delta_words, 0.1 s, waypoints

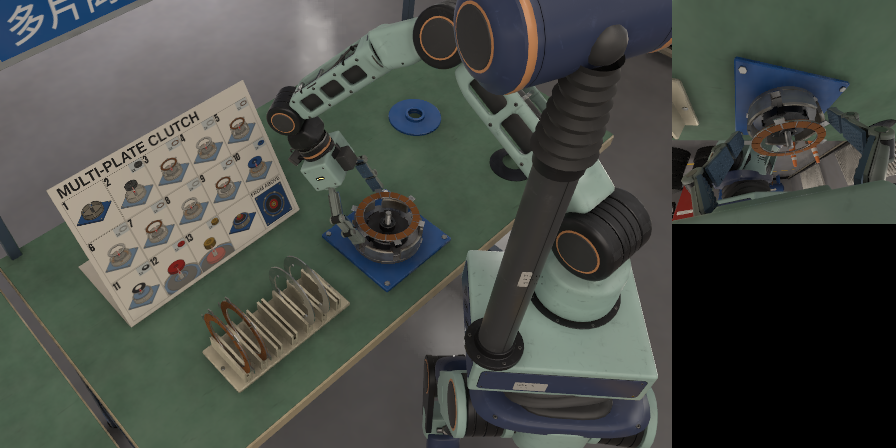R 68 1063 888, 54 83 -17, 29 1 96, 133. Base. Camera 1130, 0 78 63, 100 0 0

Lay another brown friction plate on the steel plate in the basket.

R down 2 tipaway 0 close 11 B500500500
